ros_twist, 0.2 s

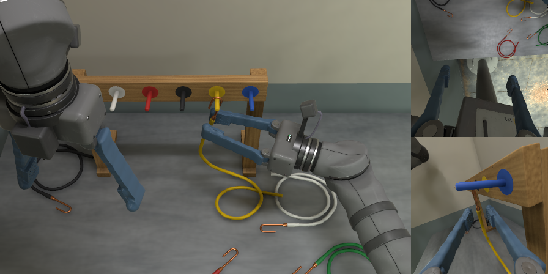R 605 59 223, 2 100 8, 99 -1 -12, 28. L 313 133 410, 0 0 -100, 10 -100 0, 124. Camera 68 -117 892, 59 21 -78, 32 -95 -1

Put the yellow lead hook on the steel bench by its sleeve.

right_twist: {linear: {x: 0.000, y: 0.000, z: 0.000}, angular: {x: 0.00, y: 0.00, z: 0.00}}
right_gripper: {position: 0.002}
left_twist: {linear: {x: 0.000, y: 0.000, z: 0.000}, angular: {x: 0.00, y: 0.00, z: 0.00}}
left_gripper: {position: 0.124}
